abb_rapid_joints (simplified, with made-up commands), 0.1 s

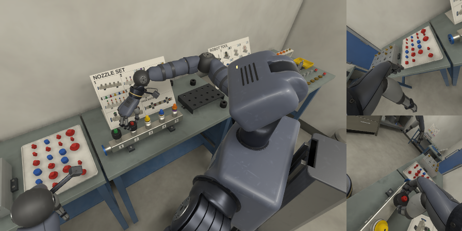R joints 97 31 -97 89 116 -54 -33, 538 -18 130, 0 0 -100, 10 100 0, 33, tips 15 21 124, 23 70 125, 6 70 126, -10 43 56, -22 42 51. L joints 22 65 4 121 63 -93 26, 471 389 168, 0 0 -100, -100 0 0, 96, tips 15 12 123, 21 -106 124, 4 -106 125, -13 -107 122, -28 -104 102. Torso joints 646. Base. Camera 56 359 761, 39 -60 -70, -83 -56 1
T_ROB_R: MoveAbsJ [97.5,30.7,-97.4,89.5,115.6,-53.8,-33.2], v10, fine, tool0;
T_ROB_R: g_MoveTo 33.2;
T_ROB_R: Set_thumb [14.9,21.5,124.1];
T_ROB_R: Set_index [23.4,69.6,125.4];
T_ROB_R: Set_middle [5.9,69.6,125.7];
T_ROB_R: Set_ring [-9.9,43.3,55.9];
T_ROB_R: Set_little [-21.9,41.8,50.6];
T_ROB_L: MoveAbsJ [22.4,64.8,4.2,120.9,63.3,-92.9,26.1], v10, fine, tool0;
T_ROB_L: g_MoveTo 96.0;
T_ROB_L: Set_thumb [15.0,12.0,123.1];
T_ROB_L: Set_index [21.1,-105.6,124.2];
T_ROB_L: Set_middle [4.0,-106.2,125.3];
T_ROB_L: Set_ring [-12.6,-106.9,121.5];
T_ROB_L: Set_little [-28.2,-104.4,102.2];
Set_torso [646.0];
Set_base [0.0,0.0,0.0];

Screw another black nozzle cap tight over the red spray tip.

T_ROB_R: MoveAbsJ [97.0,30.7,-97.4,89.3,115.4,-53.8,-33.5], v30, fine, tool0;
T_ROB_R: g_MoveTo 18.5;
T_ROB_R: Set_thumb [16.9,40.1,119.6];
T_ROB_R: Set_index [22.6,59.7,122.8];
T_ROB_R: Set_middle [6.0,60.4,123.0];
T_ROB_R: Set_ring [-10.0,43.5,55.8];
T_ROB_R: Set_little [-21.4,41.4,50.9];
T_ROB_L: MoveAbsJ [22.5,64.8,4.0,120.8,63.2,-92.9,26.1], v10, fine, tool0;
